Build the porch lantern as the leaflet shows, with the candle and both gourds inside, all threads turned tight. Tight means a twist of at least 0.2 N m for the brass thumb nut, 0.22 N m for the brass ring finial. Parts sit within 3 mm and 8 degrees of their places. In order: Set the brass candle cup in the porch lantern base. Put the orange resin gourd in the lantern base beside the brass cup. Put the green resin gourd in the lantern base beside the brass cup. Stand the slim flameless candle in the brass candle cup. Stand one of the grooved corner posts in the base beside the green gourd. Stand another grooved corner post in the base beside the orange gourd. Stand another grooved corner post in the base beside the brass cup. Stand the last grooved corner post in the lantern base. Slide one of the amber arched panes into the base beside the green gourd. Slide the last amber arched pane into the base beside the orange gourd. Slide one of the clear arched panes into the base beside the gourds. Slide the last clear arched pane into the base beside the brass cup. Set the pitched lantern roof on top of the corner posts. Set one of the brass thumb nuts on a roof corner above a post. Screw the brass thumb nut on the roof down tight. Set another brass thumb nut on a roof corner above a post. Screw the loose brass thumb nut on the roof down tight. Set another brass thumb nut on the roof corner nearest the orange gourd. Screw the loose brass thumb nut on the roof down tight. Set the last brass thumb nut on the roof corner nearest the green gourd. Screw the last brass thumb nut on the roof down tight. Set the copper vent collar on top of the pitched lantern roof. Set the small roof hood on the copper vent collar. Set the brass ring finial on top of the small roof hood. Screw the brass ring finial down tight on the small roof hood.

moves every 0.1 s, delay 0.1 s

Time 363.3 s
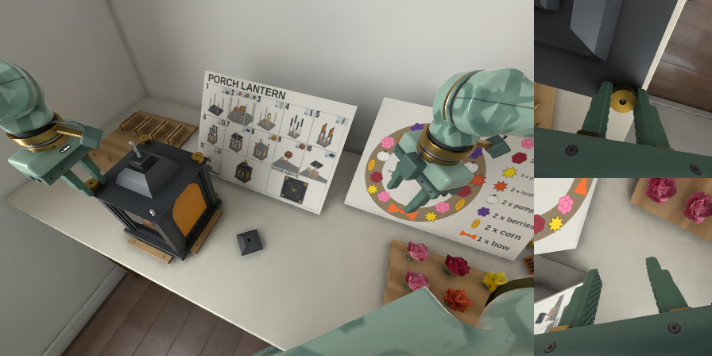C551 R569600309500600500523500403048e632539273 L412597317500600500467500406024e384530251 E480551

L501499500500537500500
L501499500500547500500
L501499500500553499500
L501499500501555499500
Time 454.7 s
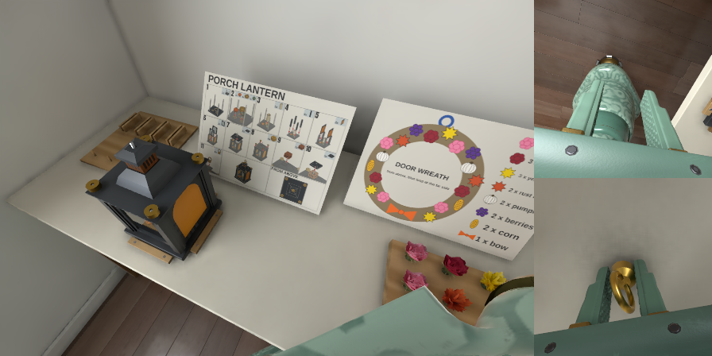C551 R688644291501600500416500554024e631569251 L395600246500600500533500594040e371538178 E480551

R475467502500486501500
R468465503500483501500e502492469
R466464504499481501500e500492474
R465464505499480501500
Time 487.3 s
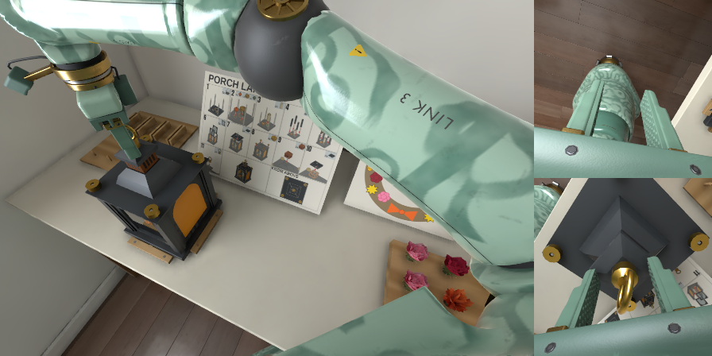C551 R438579326500600500448500585051e506524301 L395600246500600500533500594040e371538178 E480551

R500500500500454500500
R501500500500447500500
R501500500500446500500
R500499500501446500500
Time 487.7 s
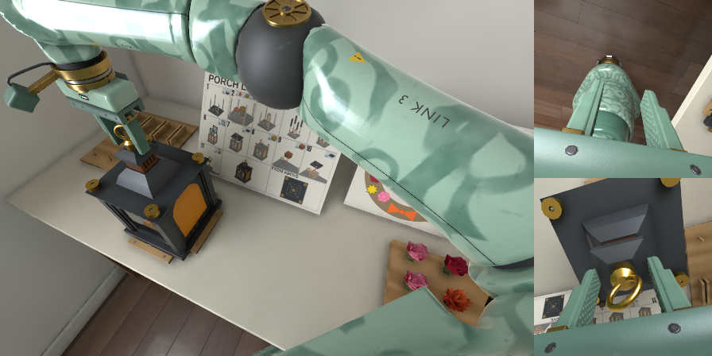C551 R438579326500600499406500534051e506527302 L395600246500600500533500594040e371538178 E480551

R500500499501446500500
R501500499500446500500
R501500499500446499500e499503499
R500500500500446499500
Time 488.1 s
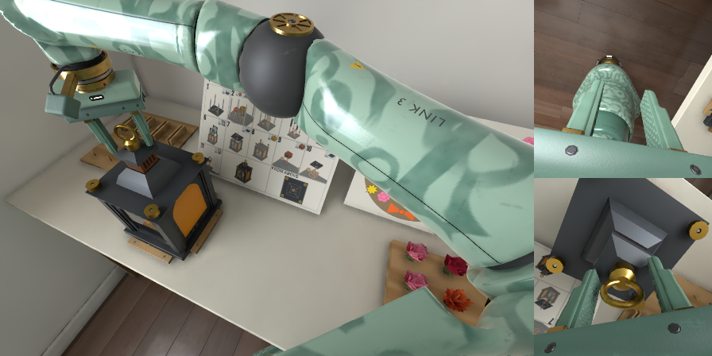C551 R438579326500600500406500466051e507530303 L395600246500600500533500594040e371538178 E480551

R500500499500446500500
R501500500500446500500
R501499501501446500500
R500500500501446500500
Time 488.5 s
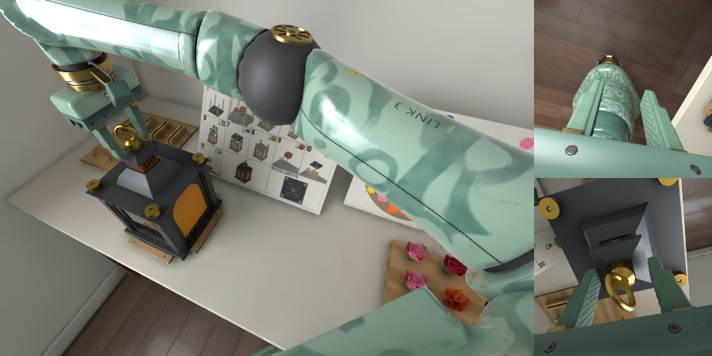C551 R438579326500600500466500406051e506533303 L395600246500600500533500594040e371538178 E480551

R500500499500445500500
R500500499500446500500
R500499499501446500500
R500499499501446500500
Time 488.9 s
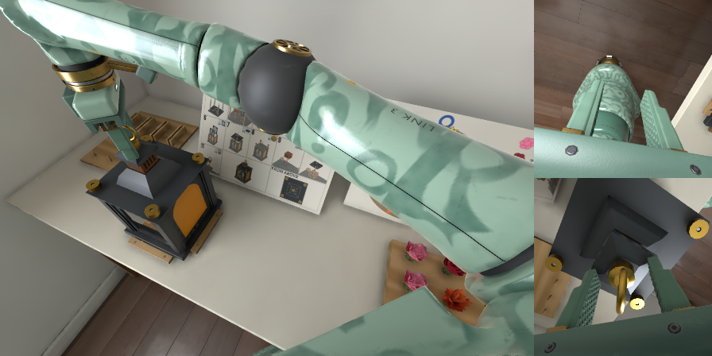C551 R438579326500600500543500410051e506536303 L395600246500600500533500594040e371538178 E480551

R501500500500446500500
R501500500500447499500
R500500500501447500500
R500499499501446500500
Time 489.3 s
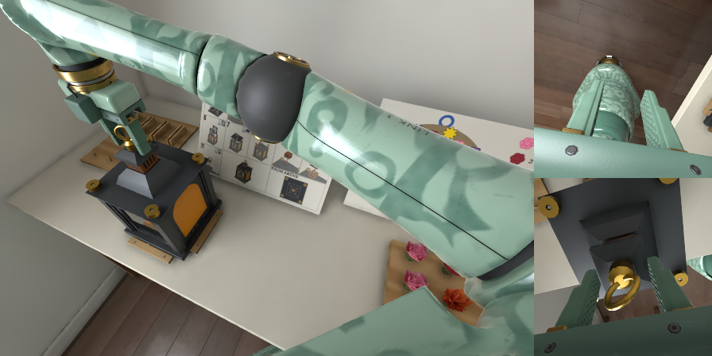C551 R438579326500600500594500466051e505538302 L395600246500600500533500594040e371538178 E480551

R501499499500446500500
R500500499500445500500
R500500500500446500500e499502499
R500500500501446500500
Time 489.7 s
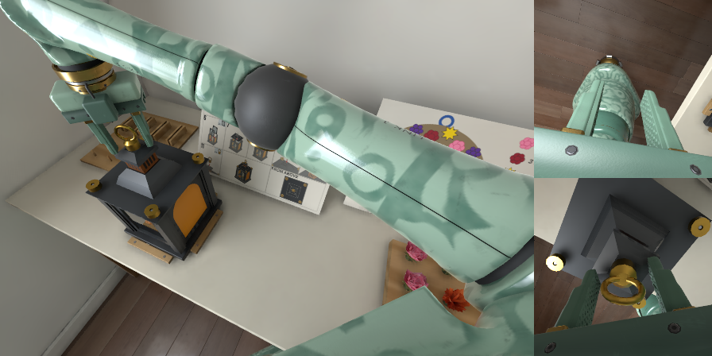C551 R438579326500600500591501542051e505541301 L395600246500600500533500594040e371538178 E480551

R501499500501446500500
R500499499500452500500e499499499
R500500500500464500500
R500500500500478500500
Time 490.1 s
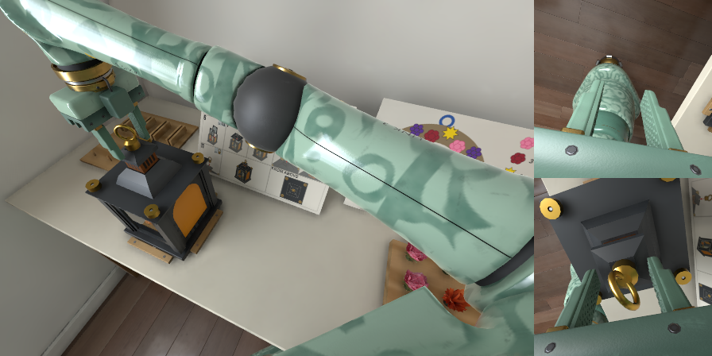C551 R438579326500600500546500589051e504541301 L395600246500600500533500594040e371538178 E480551

R501500499500490500500
hold
R500499500
hold
